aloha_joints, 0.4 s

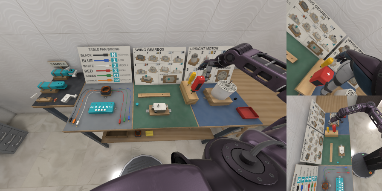R joints 65 91 -64 94 76 -57 23, 454 -499 1074, 0 0 -100, 96 -26 0, 81, tips 13 -11 103, 18 89 104, 3 88 105, -11 88 103, -23 84 88. Torso joints 736. Base. Head -17 52. Camera 122 -26 1450, 59 -18 -79, -29 -96 0
[1.139, 1.581, -1.118, 1.648, 1.331, -0.990, 0.405, 1.00, 0.013, -0.011, 0.103, 0.018, 0.089, 0.104, 0.003, 0.088, 0.105, -0.011, 0.088, 0.103, -0.023, 0.084, 0.088, 0.736, 0.000, 0.000, 0.000, -0.297, 0.909]

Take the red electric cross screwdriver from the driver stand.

[1.111, 1.581, -1.140, 1.653, 1.316, -0.943, 0.426, 0.75, 0.013, 0.003, 0.104, 0.018, 0.075, 0.105, 0.003, 0.076, 0.105, -0.011, 0.078, 0.102, -0.023, 0.080, 0.090, 0.736, 0.000, 0.000, 0.000, -0.296, 0.909]
